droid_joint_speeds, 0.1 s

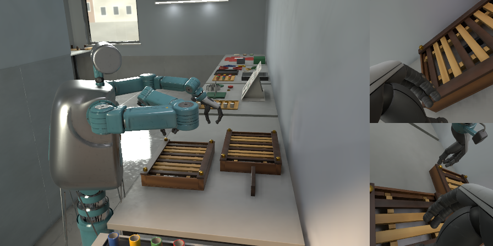R joints 101 22 -84 137 56 -99 95, 388 -19 160, 1 0 -100, 96 27 1, 36, tips 15 21 124, 24 72 125, 7 72 126. L joints 102 26 -90 79 65 -62 45, 661 98 139, 1 1 -100, -97 26 -1, 27, tips 15 -26 124, 24 -68 125, 6 -68 125. Torso joints 232. Base. Camera 49 -1386 686, 28 90 -33, 95 -30 -4

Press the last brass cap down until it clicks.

[0.03, 0.42, 0.11, 0.28, 0.13, 0.05, -0.13, 0.63, 0.000, 0.000, 0.000, 0.000, 0.000, 0.000, 0.000, 0.000, 0.000, -0.01, 0.01, -0.01, 0.01, -0.01, 0.01, 0.01, 0.73, 0.000, 0.000, 0.000, 0.000, 0.000, 0.000, 0.000, 0.000, 0.000, 0.006, 0.000, 0.000, 0.00]
